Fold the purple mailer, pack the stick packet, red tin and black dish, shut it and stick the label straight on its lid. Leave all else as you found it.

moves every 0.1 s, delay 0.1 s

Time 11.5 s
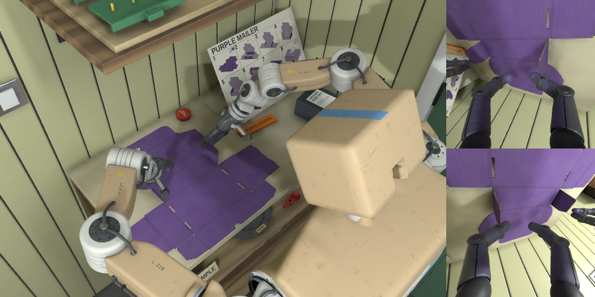C548 R488735472443582493447456427028t500476647i500521646e581661467 L453735441512582556423544453028t500524646i500479646e446671347

hold
hold
hold
L501498498
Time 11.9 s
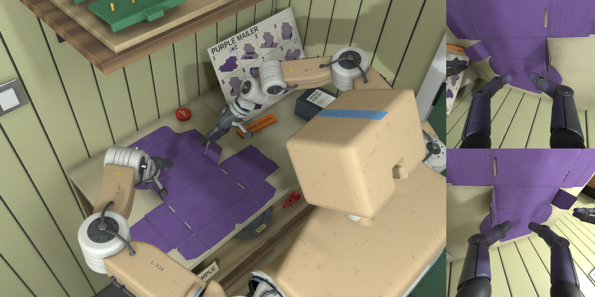C548 R488734473443582493447456427027t500478646i500521646e581660467 L453735441512582556423544453027t500522646i500479646e446670347

R504499503 L496499495
R512500513e505499502 L484500487
R519504521 L475505481
R519512519 L477513481
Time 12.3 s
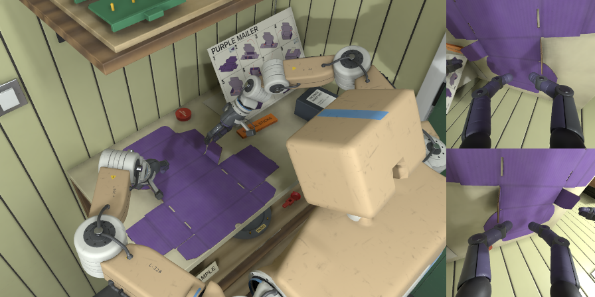C548 R491735477443582493447457427027t500478646i500521646e583660468 L448735438512582556423543453027t500522646i500479646e445670344

R515521512 L486520486
R506520503 L497520495
R497516495 L505516503
R490511489 L512511508
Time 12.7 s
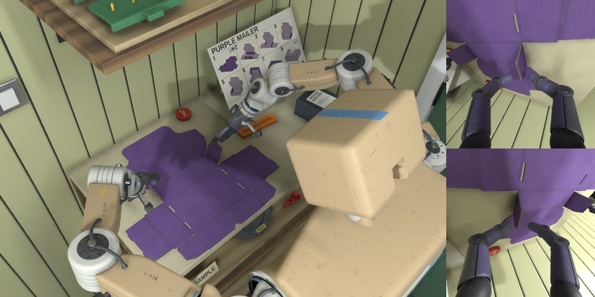C548 R495743481443582493447456427027t500478646i500521646e587664470 L443743434512582556423544453027t500522646i500479646e442674340

R487506487 L515506511
R486501485 L517501513
R485497484 L517497513
R484497483 L518497514
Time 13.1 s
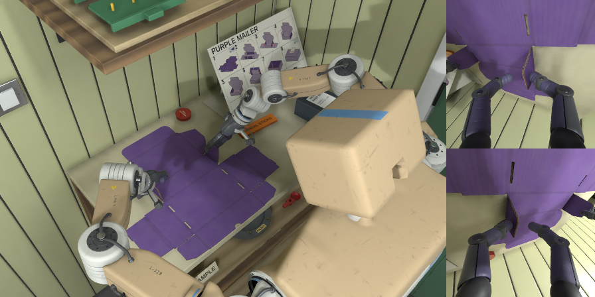C548 R489745476443582493447457427027t500478646i500521646e582667468 L449746439512582556423544453027t500522646i500479646e445677345

R485500484 L518500514
R486504485 L517504513
R487508486 L516507512
R488512487t500501499 L513511510
